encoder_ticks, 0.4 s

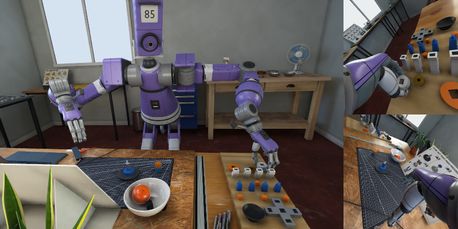R joints 41 62 6 129 82 -83 -8, 416 -258 171, 0 -1 -100, 70 71 -1, 96, tips 15 -12 123, 21 106 124, 4 106 125, -13 107 122. L joints 96 96 -93 114 38 -51 85, 413 502 39, 0 0 -100, -76 -65 0, 32, tips 15 -22 124, 24 -69 125, 7 -68 126, -10 -40 61. Torso joints 359. Base. Camera 1081 223 479, -94 -11 -32, -11 99 -4
2513,2749,2113,3512,2976,1105,1953,96,15,-12,123,21,106,124,4,106,125,-13,107,122,3138,3136,986,3341,2475,1464,3016,32,15,-22,124,24,-69,125,7,-68,126,-10,-40,61,359,0,0,2048

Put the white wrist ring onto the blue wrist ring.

2513,2749,2112,3511,2975,1105,1952,96,15,-12,123,21,106,124,4,106,125,-13,107,122,3162,3135,1047,3417,2521,1378,2967,17,15,-32,123,23,-65,125,6,-63,124,-10,-41,58,359,0,0,2048
